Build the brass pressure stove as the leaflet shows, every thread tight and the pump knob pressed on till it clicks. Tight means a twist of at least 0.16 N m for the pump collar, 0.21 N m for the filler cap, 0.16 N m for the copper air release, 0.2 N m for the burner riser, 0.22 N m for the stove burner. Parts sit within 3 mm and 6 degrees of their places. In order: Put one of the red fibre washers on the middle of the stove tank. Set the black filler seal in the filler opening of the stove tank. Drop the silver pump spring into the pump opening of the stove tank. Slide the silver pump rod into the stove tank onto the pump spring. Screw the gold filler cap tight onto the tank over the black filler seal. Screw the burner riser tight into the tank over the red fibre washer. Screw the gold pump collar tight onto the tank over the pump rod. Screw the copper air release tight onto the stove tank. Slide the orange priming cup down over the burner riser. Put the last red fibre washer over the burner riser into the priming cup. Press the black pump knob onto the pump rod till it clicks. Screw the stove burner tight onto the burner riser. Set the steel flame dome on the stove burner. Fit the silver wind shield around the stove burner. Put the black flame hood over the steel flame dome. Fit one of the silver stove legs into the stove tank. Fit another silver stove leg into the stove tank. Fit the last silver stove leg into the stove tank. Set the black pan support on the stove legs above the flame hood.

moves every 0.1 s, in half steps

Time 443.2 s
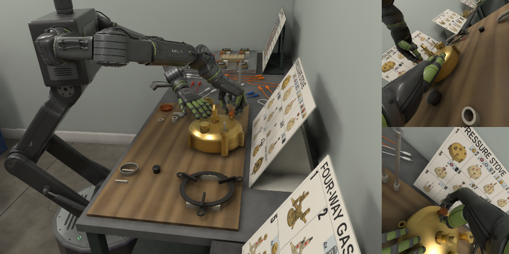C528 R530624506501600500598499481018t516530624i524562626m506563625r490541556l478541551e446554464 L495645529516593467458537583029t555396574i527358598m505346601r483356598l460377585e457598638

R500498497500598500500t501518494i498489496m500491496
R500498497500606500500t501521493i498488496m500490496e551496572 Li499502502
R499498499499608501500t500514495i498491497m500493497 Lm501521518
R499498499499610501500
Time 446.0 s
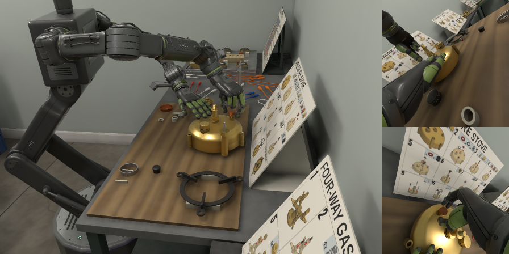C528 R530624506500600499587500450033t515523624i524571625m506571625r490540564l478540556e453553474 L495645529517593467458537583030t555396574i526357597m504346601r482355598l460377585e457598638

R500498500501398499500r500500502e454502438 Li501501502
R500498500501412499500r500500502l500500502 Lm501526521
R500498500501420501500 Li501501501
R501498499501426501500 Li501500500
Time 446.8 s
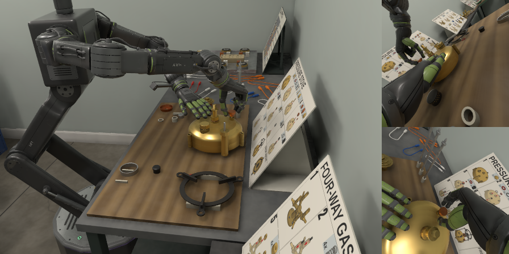C528 R530624505500600500585500553033t515523624i524571625m506571625r490540566l479539559e444561461 L495645529517593467458537583030t555396574i527357597m504346601r483356598l460377585e456598638

R499498501500426500500e520564523
R499500501500424500500e531562541
R500500500499424499500e540544557 Li499500500
R500502500499424499500
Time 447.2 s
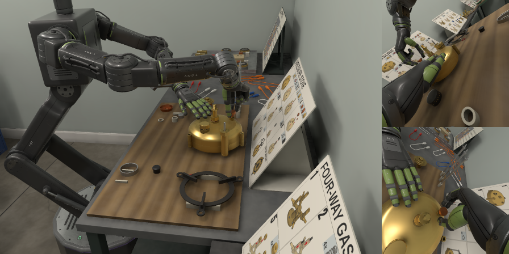C528 R530624505501600500538500592033t515523624i524571625m506571625r490540566l479539559e450573469 L495645529517593467458537583030t555396574i527357597m504346601r482356598l460377585e456598638

R499498501500444500500
R499496501500474500500
Lm500528522r500504505
hold
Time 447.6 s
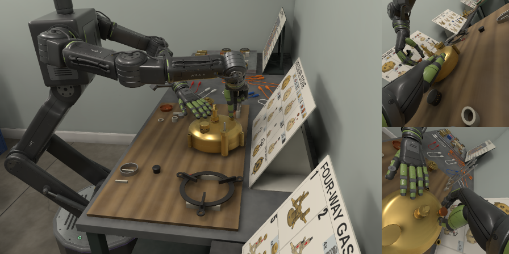C528 R530624505501600501520499598033t515523624i524571625m506571625r490540566l479539559e455573478 L495645529517593467458537583030t555396574i526356597m504346601r482355598l460377585e457598638

Rt500501500i500499500 Li500501501r500503504
Rt500512500i500488500m500489500 Lm501528522
R500500503 Li501500500r501503503
Rt500506500i500494500m500495500 Lr501502503
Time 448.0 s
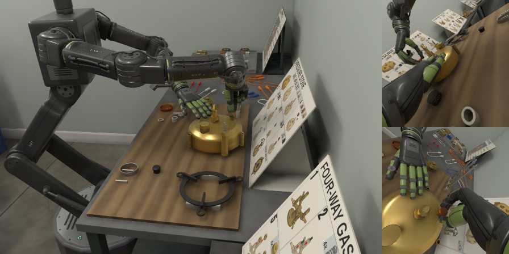C528 R530624505501600500521499598020t515528625i524562626m506564626r490540566l479539559e455573478 L495645529517593467458537583030t555396574i527356597m504346601r482355598l460377585e456598638

Rt501507497i499499498m500499498r500500499
R500500500t502516494i499496497m500496496r500500497l500500498
Rt502523492i498491497m499492496 Lr500503503
R501498501500520500500t502521493i498491497r500500497l501500497 Lr501506506
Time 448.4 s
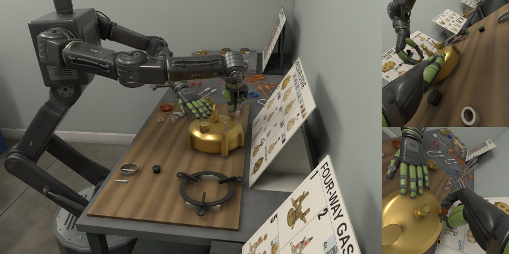C528 R530624504500600500522500598018t515530624i524563625m506564624r490540564l479539557e456573478 L495645529517593467458537583030t555396574i527356597m504346601r482355598l460377585e456598638

R501498501500550500500i498490497m499490497r500500497 Lm500529522r500505505
R501496501500572500500t502521493m500491497l501501498 Lr500502502
R501496501501578499500r500500497l500500498 Lr500502502
R501498501501578499500t501516495i499493498m500494498l500500498 Li499500500m501528522
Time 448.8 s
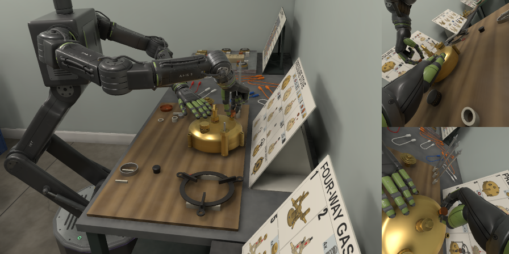C528 R530624505500600500562500579018t516530624i524563625m506563624r490540561l479540555e447573465 L495644529517593467458537583029t555396574i527357597m504347602r482355598l460377585e456598638

R501498501501578499500t501517495r500501497l500500498
R500498500501576499500t501519493i499491497m500493497l500501498e483472477
R500498500500574500500t501521493m500492497r500501498l500501498
R501498501500578500500r500501498e500492500
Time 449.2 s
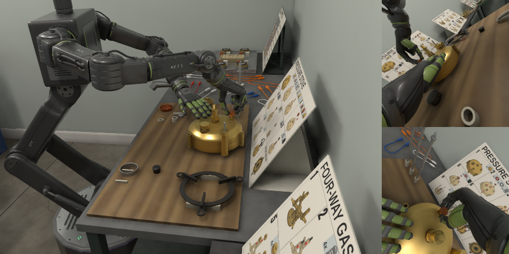C528 R530624506500600500596500527018t515531624i524563625m506564625r490541558l478541552e442568460 L495645529517593467458537583030t555396574i527356597m504346601r482355598l460377585e457598638

R501498501500584500500m500491496l500501499
R500498500500590500500r500501499 Lr501503502
R500498500500596500500
R500498500500604500500e549494557 Lm501528522r501502502
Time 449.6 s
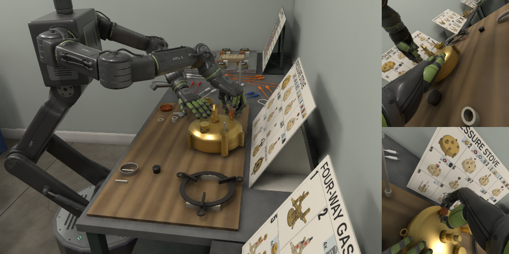C528 R530624506501600500592499461018t514531624i524562625m506564625r490542556l478541551e447569465 L495645529517593467458537583030t555396574i526356597m504346601r483356597l460377585e457598638

R501498499499610501500i498491497r499502499 Lr501503503
R501498499499610501500
R500498497499610501500 Lr500503504
R499498499499610501500
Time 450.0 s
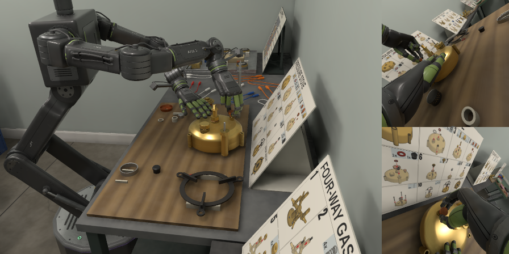C528 R531624507500600500545500411018t514530624i524562625m506564624r490543556l478542551e458570482 L495645529516593467458537583030t555396574i527356596m505346601r483356597l460377585e457598638

R499498499499598501500e540500603 Lr500503504
R499498499500582500500 Lr500502503
R499496499500570500500t504521493
R496498499500552500500
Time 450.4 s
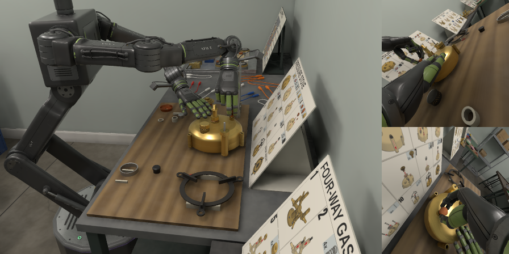C528 R532624506500600500477500403018t514531624i524562625m506564624r489543556l478542551e464570502 L495645529517593467458537583030t555396574i526356596m505346601r483355598l460377585e457598638

R496498499499526501500
hold
hold
Lr499503502
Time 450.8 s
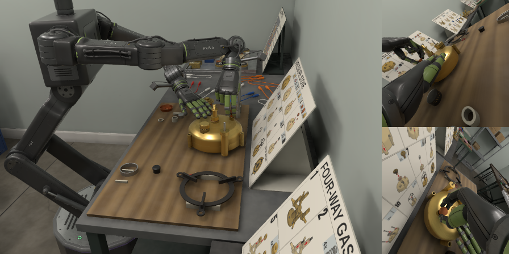C528 R532624506499600499471499404018t515531624i524563625m506564624r489543556l478542551e465570508 L495645529517593467458537583030t555396574i526356596m505346601r483355598l460377585e457598638

R499498499500496500500t501511497i499495499m500495499
R497498500500490500500t499500500i500499500m500499500 Lr499502502
R499498499500472500500t500498500i500502500m500502500 Lr499503503
R499498499501444501500t500496500i500504500m500504500 Lr499502502
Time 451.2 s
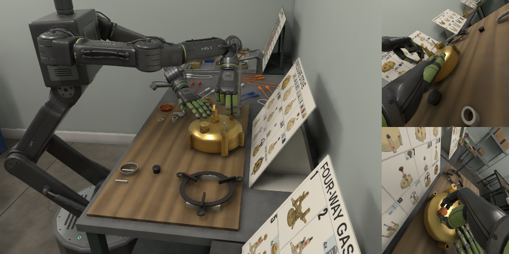C528 R532624506500600499485499401022t515528624i525565625m506566625r489543556l478542551e465571503 L495645529516593467458537583030t555396574i526356596m504346601r482355597l460377585e457598638

R499500499501422501500t500496500i500504500m500505500 Lr500502502
R499500499501408499500i500503500m500503500e467494398
R499500499501400499500t500498500i500502500r500498504l500499502 Lr500502503
R499500499501394501500t500498500i499502500r500499503l501498505e455490406
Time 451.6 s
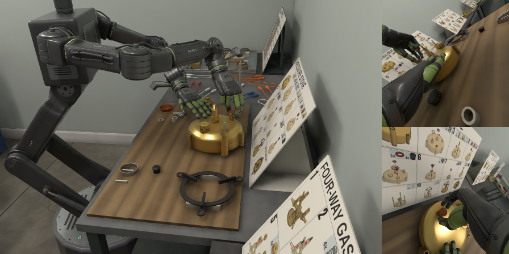C528 R531624506500600499552499415029t515525624i525568625m506569625r490542558l478541552e458570482 L495645529516593467458537583030t555396574i526356596m504346601r482355597l460377585e457597638

R499502501501394501500m500501500r500498507l500499504
R499498501501394499500r500500504
R499500501501394499500r500500503l500500502e446498431
R500498500500400500500r500500502
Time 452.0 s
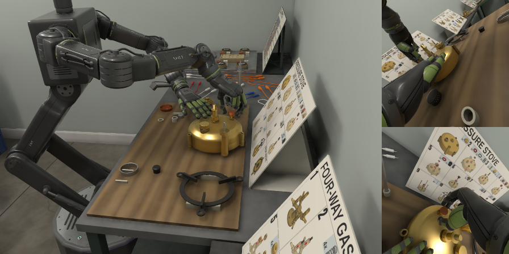C528 R530624506500600499595500468031t515524624i524570625m506570625r490541563l478540556e447569465 L495645529517593467458537583030t555396574i526356596m504346601r482355598l460377585e456597638

R503496500501406499500r500500502l501500502e467486462
R503498500503414500500r500500502
R501496499503422500500l501500502
R503496500503426500500r500499501
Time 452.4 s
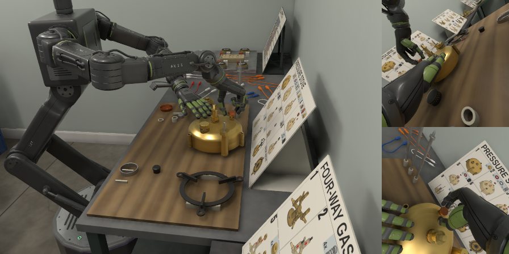C528 R529624505500600500593500538032t515524624i524570625m506570625r490541565l479540559e442568460 L495645529517593467458537583030t555396574i526356596m504346601r482355597l460377585e456598638

R501498499501426499500
R501498501500424500500r500499501l500499501
R501498501500422500500
R501498501501422499500e537530552
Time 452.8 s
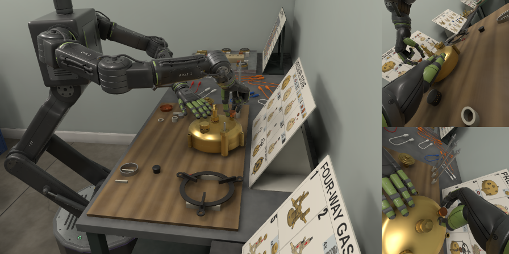C528 R530624505500600500558500582032t515524624i524570625m506570625r490540566l478539560e446572465 L495645529517593467458537583030t555396574i526356596m504346601r482355598l460377585e456598638

R500500500500424500500
R497502500499430499500
R499496501499454499500
hold
